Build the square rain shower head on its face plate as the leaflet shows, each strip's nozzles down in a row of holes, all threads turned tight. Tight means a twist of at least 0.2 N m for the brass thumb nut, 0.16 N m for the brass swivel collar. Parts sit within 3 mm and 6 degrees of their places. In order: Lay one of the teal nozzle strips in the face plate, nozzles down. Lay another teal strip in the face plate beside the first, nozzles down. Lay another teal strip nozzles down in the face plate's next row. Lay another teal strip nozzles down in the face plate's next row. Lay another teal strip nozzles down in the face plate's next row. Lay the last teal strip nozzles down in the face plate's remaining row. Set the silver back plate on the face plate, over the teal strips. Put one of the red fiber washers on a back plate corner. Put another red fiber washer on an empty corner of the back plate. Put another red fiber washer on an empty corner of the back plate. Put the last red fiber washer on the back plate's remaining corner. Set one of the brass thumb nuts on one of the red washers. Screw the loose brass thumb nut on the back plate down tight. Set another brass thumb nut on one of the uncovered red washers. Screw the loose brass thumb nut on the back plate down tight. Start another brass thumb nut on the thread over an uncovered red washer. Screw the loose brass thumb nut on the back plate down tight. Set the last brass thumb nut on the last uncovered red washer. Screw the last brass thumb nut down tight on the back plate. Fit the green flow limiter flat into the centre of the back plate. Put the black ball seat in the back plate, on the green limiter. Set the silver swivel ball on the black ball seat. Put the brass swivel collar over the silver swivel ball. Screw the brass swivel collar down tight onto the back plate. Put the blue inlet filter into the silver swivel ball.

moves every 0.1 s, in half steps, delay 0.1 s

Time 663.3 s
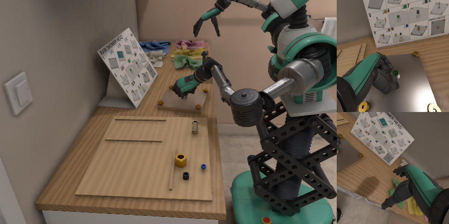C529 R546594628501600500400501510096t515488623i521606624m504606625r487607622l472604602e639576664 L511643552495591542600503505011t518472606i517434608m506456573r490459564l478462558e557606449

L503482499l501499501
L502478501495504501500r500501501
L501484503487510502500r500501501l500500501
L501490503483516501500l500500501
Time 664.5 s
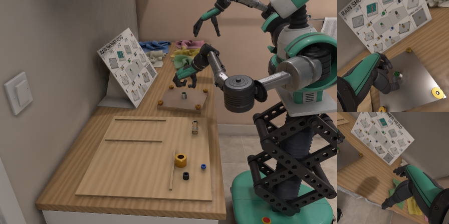C529 R546594628501600500400501510096t515488623i521606624m504606625r487607622l472604602e639576664 L513635553500600510596503473014t518474606i517433608m506456574r490460566l479461560e550596458

L502490504486514501500e492478514
L502494501490510501500
hold
L500498500
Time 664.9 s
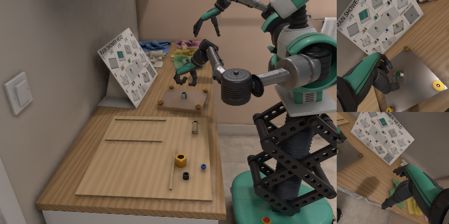C529 R546594628501600500400501510096t515488623i521606624m504606625r487607622l472604602e639576665 L513634553500600500593500464014t518474606i517433608m506456574r490460566l479461560e549592460

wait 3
Lt499501501i500499502m500500501
Lt500506509i499491511m499499512
Lt500519517i501477517m498486535
Lt499530516i503468513m499463547
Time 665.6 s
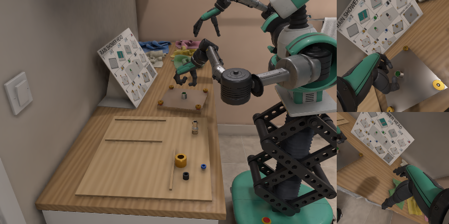C529 R546594628501600500400501510096t515488623i521606624m504606625r487607622l472604602e639576665 L513634553500600500593500464021t518477612i517426616m506457582r490460566l479461560e549592460

Lt501531507i506474504m501443536
Lt499519500i506487499m502451516
Lt498509498i504495499m502472502
Lm500490499
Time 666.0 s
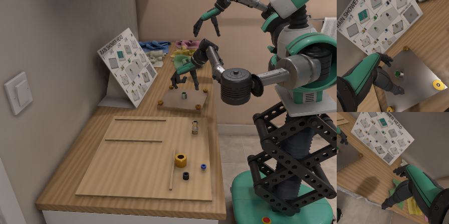C529 R546594628501600500400501510096t515488623i521606624m504606625r487607622l472604602e639576665 L513634553500600500593500464096t517510623i523396624m506399626r490460566l479461560e549592460

hold
hold
Lm500499500
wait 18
L500492477t500490501i500504501m500505500
